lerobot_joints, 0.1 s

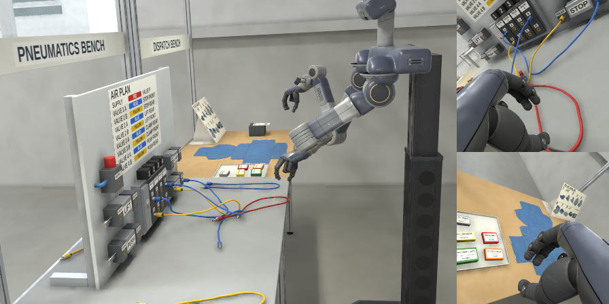R joints 31 34 10 121 -3 -106 -6, 412 -459 1151, 16 -13 -98, 77 -60 21, 27, tips 15 26 124, 24 68 126, 6 68 125, -10 40 66, -21 39 59. L joints -3 57 -105 89 13 -113 130, 429 -2 939, 30 12 -95, -79 -52 -32, 40, tips 15 -19 125, 24 -74 125, 6 -74 126, -10 -40 66, -22 -39 60. Torso joints 692. Base. Camera 324 2021 1557, 16 -96 -24, -99 -15 -5
{"right_j1.pos": 31.0, "right_j2.pos": 33.9, "right_j3.pos": 10.0, "right_j4.pos": 121.3, "right_j5.pos": -2.8, "right_j6.pos": -105.6, "right_j7.pos": -5.7, "right_grip.pos": 28, "right_thumb_x.pos": 14.9, "right_thumb_y.pos": 25.6, "right_thumb_z.pos": 124.5, "right_index_x.pos": 23.7, "right_index_y.pos": 67.9, "right_index_z.pos": 125.5, "right_middle_x.pos": 6.3, "right_middle_y.pos": 67.7, "right_middle_z.pos": 125.4, "right_ring_x.pos": -10.1, "right_ring_y.pos": 39.7, "right_ring_z.pos": 65.9, "right_little_x.pos": -21.5, "right_little_y.pos": 39.0, "right_little_z.pos": 59.5, "left_j1.pos": -3.2, "left_j2.pos": 57.3, "left_j3.pos": -104.9, "left_j4.pos": 89.0, "left_j5.pos": 13.0, "left_j6.pos": -113.0, "left_j7.pos": 130.3, "left_grip.pos": 42, "left_thumb_x.pos": 15.3, "left_thumb_y.pos": -19.0, "left_thumb_z.pos": 124.6, "left_index_x.pos": 23.8, "left_index_y.pos": -74.5, "left_index_z.pos": 125.5, "left_middle_x.pos": 6.4, "left_middle_y.pos": -74.0, "left_middle_z.pos": 125.6, "left_ring_x.pos": -9.7, "left_ring_y.pos": -40.2, "left_ring_z.pos": 66.2, "left_little_x.pos": -21.6, "left_little_y.pos": -39.0, "left_little_z.pos": 59.9, "t1.pos": 692.1, "forward.pos": 0.0, "left.pos": 0.0, "turn_left.pos": 0.0}

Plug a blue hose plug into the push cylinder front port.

{"right_j1.pos": 31.0, "right_j2.pos": 34.2, "right_j3.pos": 9.9, "right_j4.pos": 121.3, "right_j5.pos": -2.9, "right_j6.pos": -105.9, "right_j7.pos": -5.7, "right_grip.pos": 28, "right_thumb_x.pos": 14.9, "right_thumb_y.pos": 25.6, "right_thumb_z.pos": 124.5, "right_index_x.pos": 23.7, "right_index_y.pos": 67.9, "right_index_z.pos": 125.5, "right_middle_x.pos": 6.3, "right_middle_y.pos": 67.7, "right_middle_z.pos": 125.4, "right_ring_x.pos": -10.1, "right_ring_y.pos": 39.7, "right_ring_z.pos": 65.9, "right_little_x.pos": -21.5, "right_little_y.pos": 39.0, "right_little_z.pos": 59.5, "left_j1.pos": -0.3, "left_j2.pos": 58.8, "left_j3.pos": -113.1, "left_j4.pos": 94.5, "left_j5.pos": 9.9, "left_j6.pos": -111.0, "left_j7.pos": 130.4, "left_grip.pos": 42, "left_thumb_x.pos": 15.3, "left_thumb_y.pos": -18.8, "left_thumb_z.pos": 124.6, "left_index_x.pos": 23.4, "left_index_y.pos": -74.6, "left_index_z.pos": 125.2, "left_middle_x.pos": 6.4, "left_middle_y.pos": -74.1, "left_middle_z.pos": 125.6, "left_ring_x.pos": -9.8, "left_ring_y.pos": -40.2, "left_ring_z.pos": 65.6, "left_little_x.pos": -21.4, "left_little_y.pos": -39.2, "left_little_z.pos": 59.5, "t1.pos": 690.8, "forward.pos": 0.0, "left.pos": 0.0, "turn_left.pos": 0.0}
